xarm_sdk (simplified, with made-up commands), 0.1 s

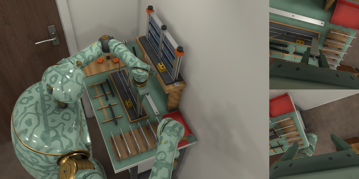R 439 -257 267, 1 0 -100, 0 -100 0, 110. L 461 117 176, -1 0 -100, 5 -100 0, 26. Base. Camera 176 -625 1259, 20 58 -79, 95 -32 1
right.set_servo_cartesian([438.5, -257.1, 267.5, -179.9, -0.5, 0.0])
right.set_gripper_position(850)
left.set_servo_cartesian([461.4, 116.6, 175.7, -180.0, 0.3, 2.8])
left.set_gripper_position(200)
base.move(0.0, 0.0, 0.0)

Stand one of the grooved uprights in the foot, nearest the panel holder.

right.set_servo_cartesian([438.2, -257.0, 267.5, -179.9, -0.5, 0.0])
left.set_servo_cartesian([460.6, 116.5, 169.2, -179.9, 0.3, 2.8])
left.set_gripper_position(137)
base.move(-0.1, 0.0, 0.0)
